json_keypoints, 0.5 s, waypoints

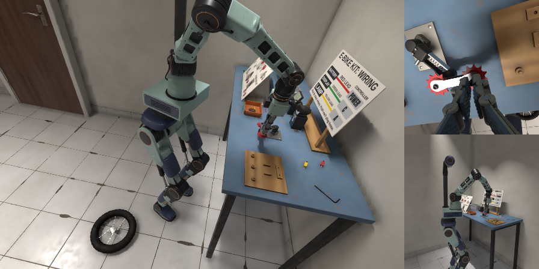R 447 65 116, -5 15 -99, 34 -93 -15, 6. Base. Camera 494 -709 662, -31 68 -66, 86 50 11
{"arm": {"points": [452.5, 47.2, 234.3, 442.1, 76.8, 117.8, 451.0, 52.4, 113.7]}, "base": [0.0, 0.0, 0.000]}

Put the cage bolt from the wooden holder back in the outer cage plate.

{"arm": {"points": [453.5, 44.3, 227.9, 444.3, 71.1, 110.8, 451.1, 52.3, 107.8]}, "base": [0.4, -0.2, -0.001]}
